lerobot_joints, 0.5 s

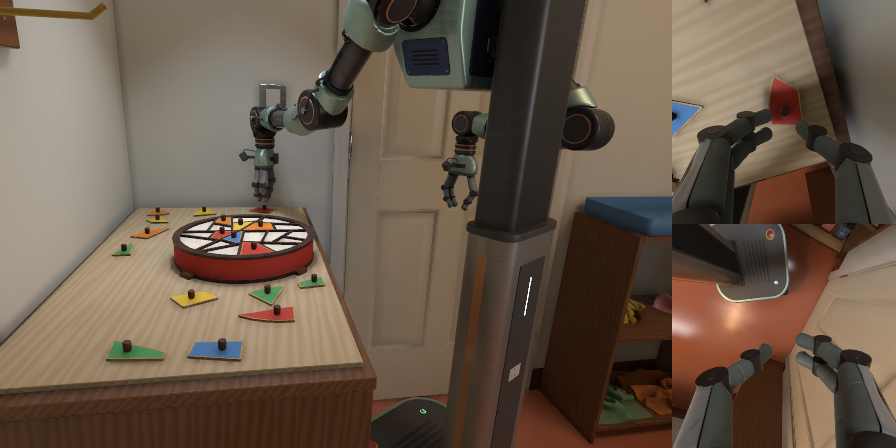R joints -46 -4 140 -3 -94 0, 181 -232 75, 0 0 -100, 100 -6 0, 25, tips 0 -22 146, 12 21 146, -12 21 146. L joints 41 -7 47 -5 -88 129, 612 172 63, -1 0 -100, 56 -83 -1, 25, tips 0 21 146, 12 -21 147, -12 -20 147. Torso joints 854. Base. Camera -556 875 382, 73 -62 -29, -64 -77 3
{"right_j1.pos": -45.7, "right_j2.pos": -3.6, "right_j3.pos": 139.6, "right_j4.pos": -2.5, "right_j5.pos": -93.5, "right_j6.pos": 0.5, "right_grip.pos": 20, "right_thumb_x.pos": 0.0, "right_thumb_y.pos": -21.7, "right_thumb_z.pos": 145.6, "right_index_x.pos": 11.5, "right_index_y.pos": 20.8, "right_index_z.pos": 146.5, "right_middle_x.pos": -11.5, "right_middle_y.pos": 20.8, "right_middle_z.pos": 146.5, "left_j1.pos": 40.6, "left_j2.pos": -6.8, "left_j3.pos": 47.0, "left_j4.pos": -5.4, "left_j5.pos": -88.3, "left_j6.pos": 128.9, "left_grip.pos": 20, "left_thumb_x.pos": 0.0, "left_thumb_y.pos": 21.4, "left_thumb_z.pos": 145.6, "left_index_x.pos": 11.5, "left_index_y.pos": -20.8, "left_index_z.pos": 147.0, "left_middle_x.pos": -11.5, "left_middle_y.pos": -20.4, "left_middle_z.pos": 146.7, "t1.pos": 853.9, "forward.pos": 0.0, "left.pos": 0.0, "turn_left.pos": 0.0}

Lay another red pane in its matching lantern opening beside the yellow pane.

{"right_j1.pos": -45.7, "right_j2.pos": -3.6, "right_j3.pos": 139.6, "right_j4.pos": -2.5, "right_j5.pos": -93.5, "right_j6.pos": 0.5, "right_grip.pos": 20, "right_thumb_x.pos": 0.0, "right_thumb_y.pos": -22.0, "right_thumb_z.pos": 145.7, "right_index_x.pos": 11.5, "right_index_y.pos": 20.7, "right_index_z.pos": 147.2, "right_middle_x.pos": -11.5, "right_middle_y.pos": 20.7, "right_middle_z.pos": 147.2, "left_j1.pos": 41.0, "left_j2.pos": -6.9, "left_j3.pos": 45.7, "left_j4.pos": -5.2, "left_j5.pos": -87.1, "left_j6.pos": 129.8, "left_grip.pos": 20, "left_thumb_x.pos": 0.0, "left_thumb_y.pos": 21.6, "left_thumb_z.pos": 145.8, "left_index_x.pos": 11.5, "left_index_y.pos": -21.1, "left_index_z.pos": 147.2, "left_middle_x.pos": -11.5, "left_middle_y.pos": -20.3, "left_middle_z.pos": 147.0, "t1.pos": 853.9, "forward.pos": 0.1, "left.pos": 0.0, "turn_left.pos": 0.0}
